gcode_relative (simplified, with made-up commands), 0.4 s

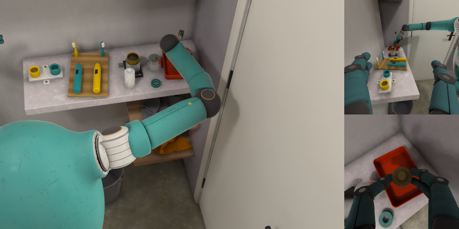R 629 -452 80, 55 -21 -81, -36 -93 -1, 34, tips 0 -26 145, 12 25 146, -12 25 146. L 481 208 215, 10 -99 -7, -99 -9 -6, 126, tips 0 75 145, 12 -74 147, -12 -74 147. Base. Camera -618 -320 1357, 60 -6 -80, -2 -100 6

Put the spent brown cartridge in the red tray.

T1 G91 G1 X0.0 Y0.0 Z0.0 A0.0 B0.0 C0.0 S44.6
T1 M100 (thumb) 0.0 -11.3 1.5
T1 M100 (index) 0.0 10.6 0.9
T1 M100 (middle) 0.0 10.5 0.9
